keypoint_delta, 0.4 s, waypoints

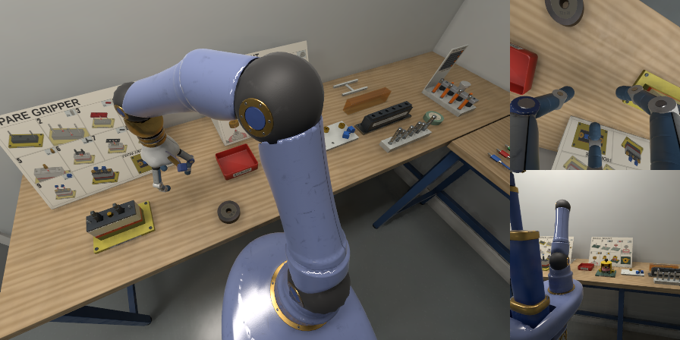R -237 524 363, -1 100 1, -94 -1 -34, 65, tips 0 -40 147, 35 20 146, -35 20 147. Base. Head -14 54. Camera 666, 0 81 59, 100 0 0

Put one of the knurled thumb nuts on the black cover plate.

R635486581510498495497500505t500500500i500500500m500500500
